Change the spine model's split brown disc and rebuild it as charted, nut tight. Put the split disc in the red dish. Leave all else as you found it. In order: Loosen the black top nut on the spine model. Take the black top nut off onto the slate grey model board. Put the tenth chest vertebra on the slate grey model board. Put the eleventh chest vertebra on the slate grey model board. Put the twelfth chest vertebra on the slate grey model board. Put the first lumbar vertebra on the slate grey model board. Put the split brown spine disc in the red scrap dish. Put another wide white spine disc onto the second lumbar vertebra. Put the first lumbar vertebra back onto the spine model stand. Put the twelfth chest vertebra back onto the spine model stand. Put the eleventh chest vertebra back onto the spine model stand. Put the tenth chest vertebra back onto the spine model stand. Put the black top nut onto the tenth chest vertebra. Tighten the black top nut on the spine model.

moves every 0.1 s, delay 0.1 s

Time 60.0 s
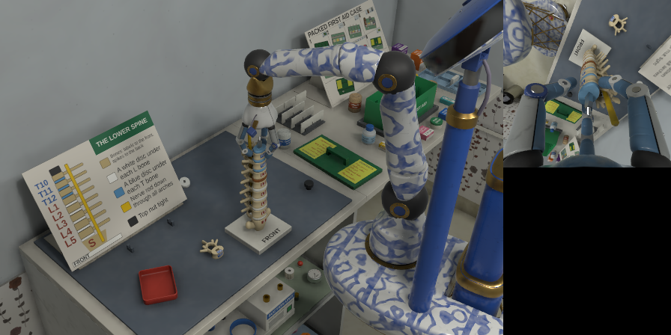C537 R502747594500600500427500569038t500474647i524514646m477513647e574671559

Rt500505500i501500500m500500499
Rt500505500m500500499
Rt500505500
Rt500501499i497498499m502499499
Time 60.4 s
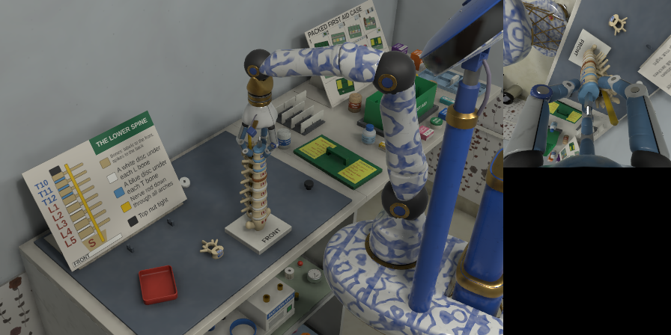C537 R502747594500600500427500569033t500480647i524514647m477513647e574671559

R500498500t500503498i492496497m507496498
R499487500t500506497i488493496m511493496
R500475500i490494496m510494496
R500465500t500505498i492496498m507496498
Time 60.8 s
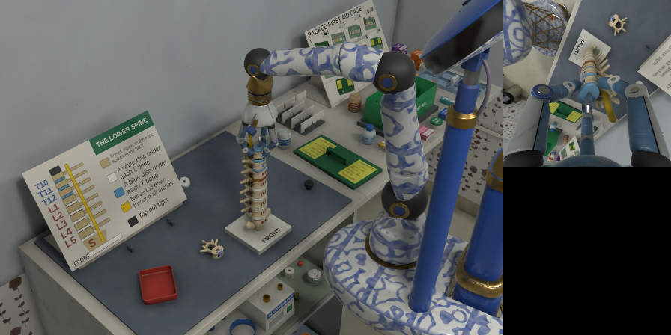C537 R502745594500600500427500569030t500481646i522513646m478512646e574671559

R500460500t500506497i492496497m508497497
R500463500i492495497m508496497
R500471500t500507497i491494496m510495496
R500484500i489493496m511494496
